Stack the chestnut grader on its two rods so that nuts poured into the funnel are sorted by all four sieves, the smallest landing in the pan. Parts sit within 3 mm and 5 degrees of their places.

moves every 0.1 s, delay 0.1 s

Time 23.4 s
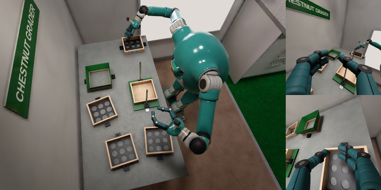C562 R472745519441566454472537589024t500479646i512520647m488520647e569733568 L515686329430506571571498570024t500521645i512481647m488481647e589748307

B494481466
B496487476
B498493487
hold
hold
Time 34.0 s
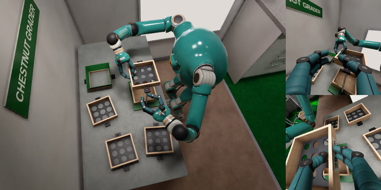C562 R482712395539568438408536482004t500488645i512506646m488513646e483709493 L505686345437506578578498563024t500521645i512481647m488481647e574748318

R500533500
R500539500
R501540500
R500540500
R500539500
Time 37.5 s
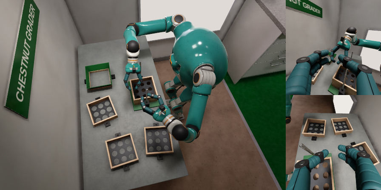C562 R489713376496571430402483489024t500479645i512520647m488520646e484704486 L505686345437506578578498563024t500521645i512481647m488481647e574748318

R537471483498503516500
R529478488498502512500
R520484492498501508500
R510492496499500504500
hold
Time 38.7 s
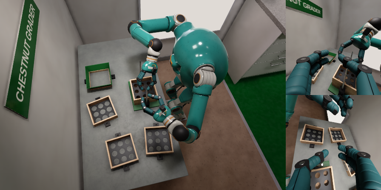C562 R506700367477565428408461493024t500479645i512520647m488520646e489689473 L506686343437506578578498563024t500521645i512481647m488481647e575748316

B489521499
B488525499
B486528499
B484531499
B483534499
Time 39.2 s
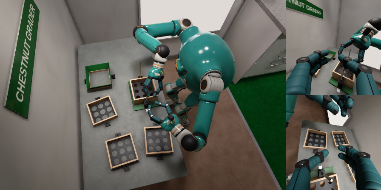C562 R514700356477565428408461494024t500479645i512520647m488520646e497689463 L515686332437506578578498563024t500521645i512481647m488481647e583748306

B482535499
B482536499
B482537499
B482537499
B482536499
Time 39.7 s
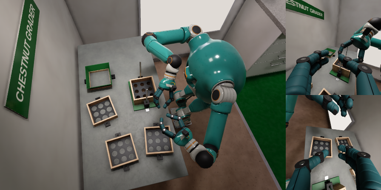C562 R528700339477565428408461494024t500479645i512520647m488520646e511689446 L528686315438506578578498563024t500521645i512481647m488481647e596748289

B482534499
B484531499
B485529499
B487526499
B489522499
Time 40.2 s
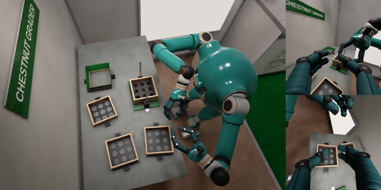C562 R540700324476566428408461494024t500479645i512520647m488520646e524689430 L541686300438506578578498562024t500521645i512481647m488481647e608748273

B491518500
B493514500
B496509500
hold
hold
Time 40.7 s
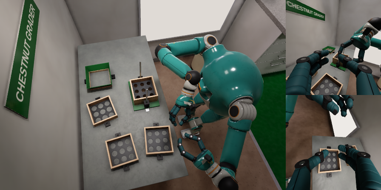C562 R546700316476566428408460494024t500479645i512520647m488520646e530689422 L546686292438506578578498562024t500521645i512481647m488481647e614748265

hold
hold
hold
hold
hold
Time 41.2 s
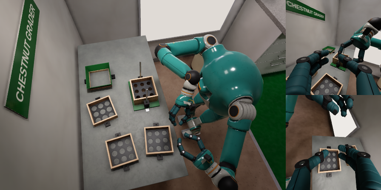C562 R545700317476566428408461494024t500479645i512520647m488520646e530689423 L546686293438506578578498562024t500521645i512481647m488481647e614748265

R500512500
R501526500
R501540499
R500548499
R501554499
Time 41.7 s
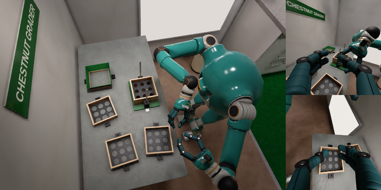C562 R546713317476566428408461495024t500479645i512520647m488520646e529695423 L546686293438506578578498562024t500521645i512481647m488481647e614748265

R502556499500499500500
R502556499
R501555500
R501553500
R501548499
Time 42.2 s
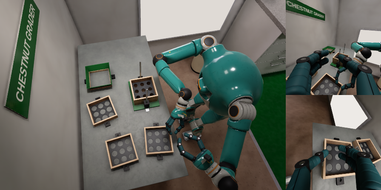C562 R546743316477565428408461494024t500479645i512520647m488520646e529713426 L546686293438506578578498562024t500521645i512481647m488481647e614748265

R501539499
R500525500
R500513501
hold
hold
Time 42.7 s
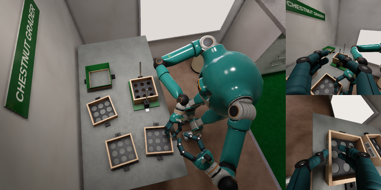C562 R547758316477565428408461494024t500479645i512520647m488520646e531725427 L546686293438506578578498562024t500521645i512481647m488481647e614748265

hold
R500507498
R500514496
R500518496
R501518495500499500500
R501517496
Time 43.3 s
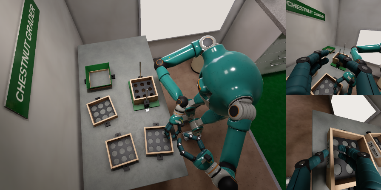C562 R547763315477565428408461494024t500479645i512520647m488520646e532728426 L546686293438506578578498562024t500521645i512481647m488481647e614748265

R500514497t500504500i500495500m500496500
R500509498t500505500m500495500
R500504499t500505500i500494500
R500502499t500505500i500494500m500495500
Rt500505500i500494500m500495500
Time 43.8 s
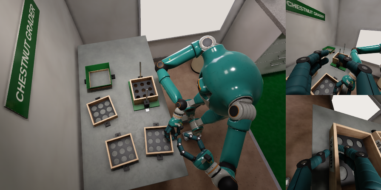C562 R547769313477565428408461493015t500483645i512516647m488516646e533731425 L546686293438506578578498562024t500521645i512481647m488481647e614748265

Rt500505500i500499499m500495500
Rt500499500i500500499m500495500
Rm500495500
Rm500495500
Rm500495500
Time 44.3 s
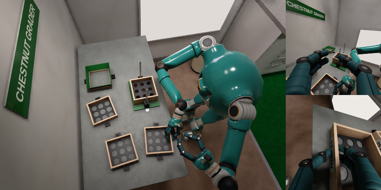C562 R547770313478566428408461493010t500485646i512515647m488509647e533731425 L546686293438506578578498562024t500521645i512481647m488481647e614748265

Rt500511496i500491497m500493497
Rt500519491i500485494m500488493
Rt500517493i500487495m500489494
Rt500518491i500485493m500487493
R500498500t500520490i500483492m500485492
R500490500t500523488i500481491m500483491
R500480500t500525486i500479490m500481489
R500473500t500528484i500476488m500479488
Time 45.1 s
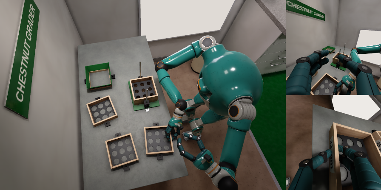C562 R547768313478566428408462493004t500488645i512513646m488506646e533731425 L545686293438506578578498562024t500521645i512481647m488481647e614748265

R500469501t500527484
R500474501t500526485i500475487m500478487
R500481500
R499490500
hold
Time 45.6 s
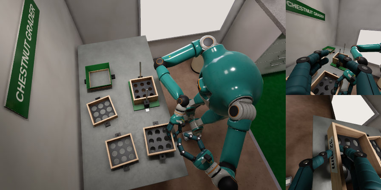C562 R547755313478566428408462493004t500489644i512514647m488507646e531723424 L546686293438506578578498562024t500521645i512481647m488481647e614748265

R500499500
hold
R500498501
R496490505
R492481510500500502500
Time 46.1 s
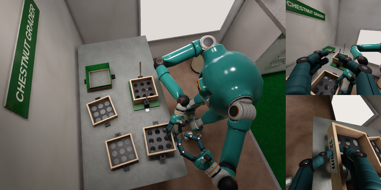C562 R547754313478566428408462493004t500489644i512514647m488507646e531722424 L546686293438506578578498562024t500521645i512481647m488481647e614748265

R489470515
R486463520499499502500
R483458522
R483457523500500502500
R483455523500500502500t500525486i500474486
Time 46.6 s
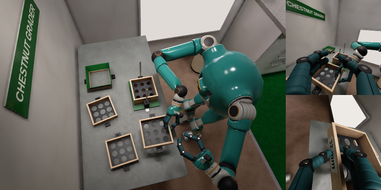C562 R540738322477565427409460493004t500489644i512514647m488507646e527712434 L546686293438506578578498562024t500521645i512481647m488481647e614748265

R483456523499499502500
R482455524499499502500
R483456525
R484459529500500502500
R485464534500499503500
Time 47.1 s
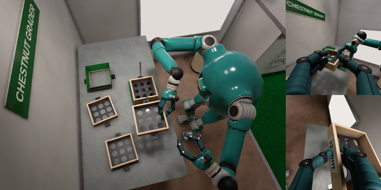C562 R531714335476564427410458492004t500489644i512514647m488507646e525697447 L545686293438506578578498562024t500521645i512481647m488481647e614748265

R487471541
R490479546499500502500
R493488550499500502500
R495494553
R497499553500499502500
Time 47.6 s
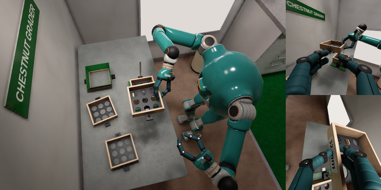C562 R525701358475563426411455492004t500489644i512514647m488507646e528692470 L546686293438506578578498562024t500521645i512481647m488481647e614748265

R498501554
R498501553
R497501553499500501500
R497501550499499502500
R498501544
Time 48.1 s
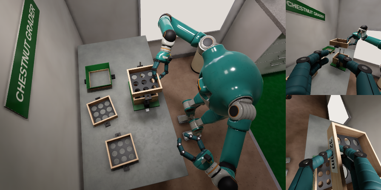C562 R524701388474562426412453491004t500489644i512514647m488507646e544694500 L546686293438506578578498562024t500521645i512481647m488481647e614748265

R499501533
R499501522500500501500t500524487i500473485m500477487
R499500510
R499499503
hold
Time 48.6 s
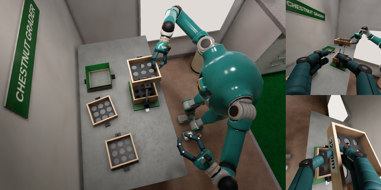C562 R523701403474561425413452491004t500489644i512514647m488507646e560691514 L546686293438506578578498562024t500521645i512481647m488481647e614748265

hold
R501505499501502502500
R502511497501503503500e502498501
R502511498e504498502
R501509500e504499502
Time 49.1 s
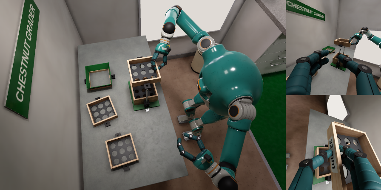C562 R523704403471562427413451492004t500489644i512514647m488507646e560691514 L546686293438506578578498562024t500521645i512481647m488481647e614748265

R500509501e503502502
R500508500e502501501
R500509500e502501501
R500509500e503499501
R500510500
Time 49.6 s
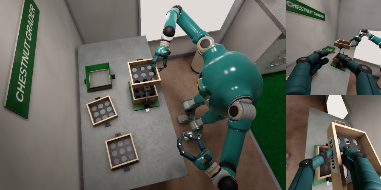C562 R523709403471562427414450492004t500489644i512513647m488507646e561692515 L546685293438506578578498562024t500521645i512481647m488481647e614748265

R500508500
R500504501
hold
hold
hold
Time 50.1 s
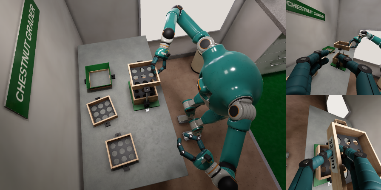C562 R523713403471562427413450492004t500489644i512513647m488507646e562692516 L546686293438506578578498562024t500521645i512481647m488481647e614748265

R500508500501500500500
R500517499501499499500
R500527499
R499533500
R500537501
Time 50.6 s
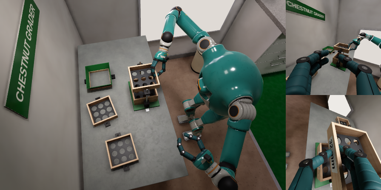C562 R523722403473563427413452491004t500489644i512513646m488507646e561694516 L545686293438506578578498562024t500521645i512481647m488481647e614748265

R501537500
R500537500
R500533500
R500525501t500523488i500472485
R501517501
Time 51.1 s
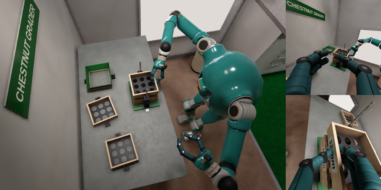C562 R523741402473562427413452491004t500489644i512513646m488507646e561703517 L545686293438506578578498562024t500521645i512481647m488481647e614748265

R500512500
R500509500t500518492i500479489m500482491
R500505500t500506497i500492497m500494497
R500502500t500499500i500501500m500501500
Rt500498500i500502500m500502500
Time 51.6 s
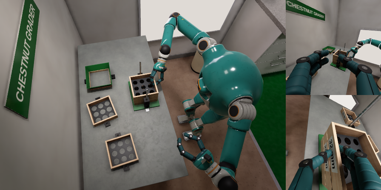C562 R523746402473562427413452491005t500488644i512514647m488508647e561706517 L546686293438506578578498562024t500521645i512481647m488481647e614748265

Rt500497500i500503500m500503500
R500501500t500496500i500503499m500504499
Rt500492501i500505500m500511500
Rt500492501i500503500m500509500
Rt500496501
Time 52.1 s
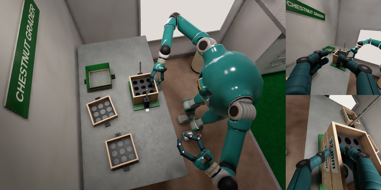C562 R523747402472562427413451491019t500481645i512519647m488515646e561707517 L546686293438506578578498562024t500521645i512481647m488481647e614748265

hold
hold
R499489503e503487502
R499477506
R498469509500501500500
R497468510499503499500
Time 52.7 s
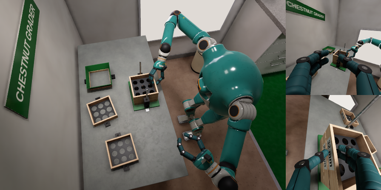C562 R523742404472562427413451491023t500479645i512520647m488520647e563702518 L546686293438506578578498562024t500521645i512481647m488481647e614747265

R495469512497508497500
R494473514496513496500
R494476516495516495500
R493478516495517495500
R491482519495517495500
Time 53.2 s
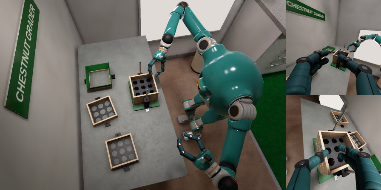C562 R520726411463560429410457510023t500479645i512520647m488520647e572686521 L546686293438506578578498562024t500521645i512481647m488481647e614748265

R489487522495516495500
R488492525495516495500
R486495527495517496500e527475497
R485498529495517496500
R485499531495517495500
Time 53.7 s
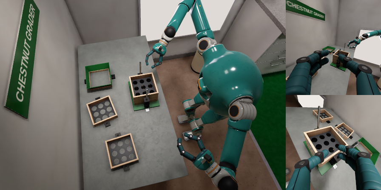C562 R514720424447558438415467542023t500479645i512520647m488520647e587671520 L546686293438506578578498562024t500521645i512481647m488481647e614748265

R485499532495517495500
R485501530495516495500
R485501530496516495500
R485502530496517495500
R486504528495517495500
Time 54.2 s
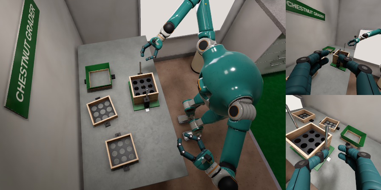C562 R505720441436559451430481569023t500479645i512520647m488520647e596663517 L546686293438506578578498562024t500521645i512481647m488481647e614748265

R487507527495517495500
R487509526495517495500
R488512523495517495500
R489514520496517496500
R491516518496515496500
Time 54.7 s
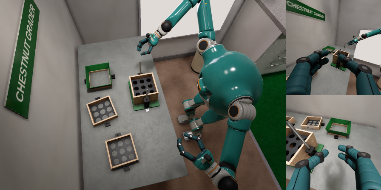C562 R498724455428561467454494589023t500479645i512520647m488520647e596663517 L546686293438506578578498562024t500521645i512481647m488481647e614748265

R493513513497511497500
R496510508498508497500
R498505503
hold
R500500500
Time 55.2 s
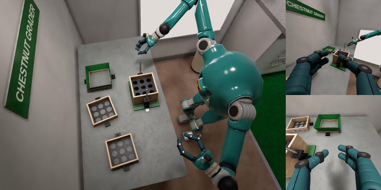C562 R495731462427564477471501596023t500479645i512520647m488520647e592667519 L546686293438506578578498562024t500521645i512481647m488481647e614748265

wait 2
B501503498
B502508494
B504514489
B506519484
B508524481
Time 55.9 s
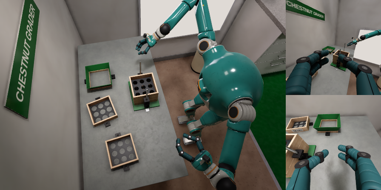C562 R496731461426564479473501596023t500479645i512520647m488520647e594667517 L544686292439506579579498561024t500521645i512481647m488481647e612748262

B509528478
B509531475
B510534473
B511535472
B511535472
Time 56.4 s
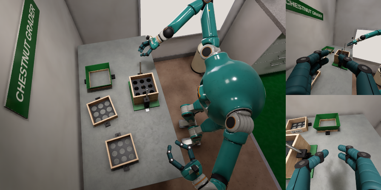C562 R500731457425564485481501598023t500479645i512520647m488520647e603667504 L533686284447506584584498554024t500521645i512481647m488481647e598748249

B511534473
B510532474
B509530476
B508527479
B507523482
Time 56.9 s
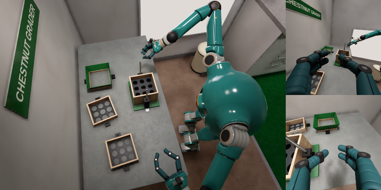C562 R505731451424564493491501600023t500479645i512520647m488520647e612667488 L519686276456506589589498545024t500521645i512481647m488481647e581748234

B506518485
B504512490
B502507495
hold
hold
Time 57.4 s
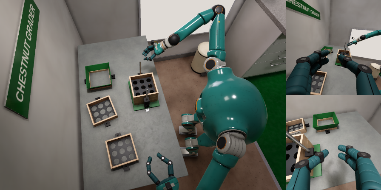C562 R506731448423564497496501600023t500479645i512520647m488520647e615667480 L513686272460506591592498540024t500521645i512481647m488481647e572748228

hold
hold
hold
L496510503497500501500
L492522508493500501500
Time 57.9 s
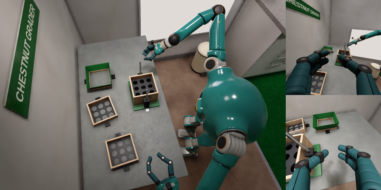C562 R506731449423564497496501600023t500479645i512520647m488520647e615667480 L513686273460506591591498540024t500521645i512481647m488481647e572748228

L488534512489500501500
L485541514487499502500
L483545515486499503500
L483547516485499503500
L483547516484499502500
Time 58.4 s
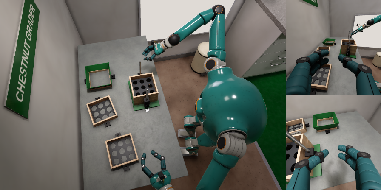C562 R506731449423564497496501600023t500479645i512520647m488520647e615667480 L506705279458523588591510540024t500521645i512481647m488481647e574753230

L483547516484499502500
L483547516485500502500
L483546516485500503500e500509508
L483547516484499503500
L483546517485499502500
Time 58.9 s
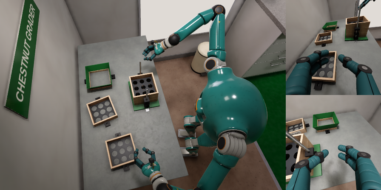C562 R506731449423564497496501600023t500479645i512520647m488520647e615667480 L496731288456545578590526536024t500521645i512481647m488481647e576757233

L484544516486499502500
L485541514487499503500
L488532511489499502500e497506508
L492521507493499501500
L496511504496500501500
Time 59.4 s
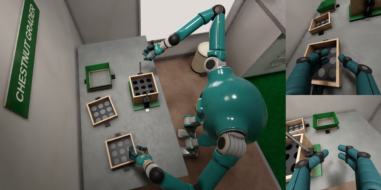C562 R506731449423564497496501600023t500479645i512520647m488520647e615667480 L488755295452561564588538529024t500521645i512481647m488481647e575760237

hold
hold
hold
hold
L500507502
L499514504
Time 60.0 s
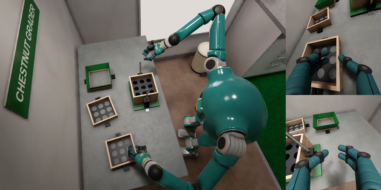C562 R506731449423564497496501600023t500479645i512520647m488520647e615667480 L487757296452562561587540528024t500521645i512481647m488481647e574761238

L499519505
L499520506
L499517505
L499513504t500496500i500504500m500504500
L500509503t500495500i500505500m500505500
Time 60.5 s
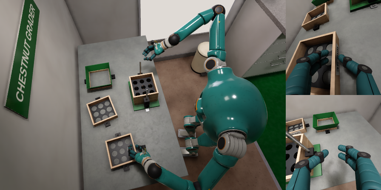C562 R506731449423564497496501600023t500479645i512520647m488520647e615667480 L486766299452562562587540528024t500521645i512481647m488481647e577764240

L500505501t500495500i500505500m500505500
L500502500t500495500i500505500m500505500
Lt500495500i500505500m500505500
Lt500501500i500505500m500505500
Lt500501500i500501500m500505500
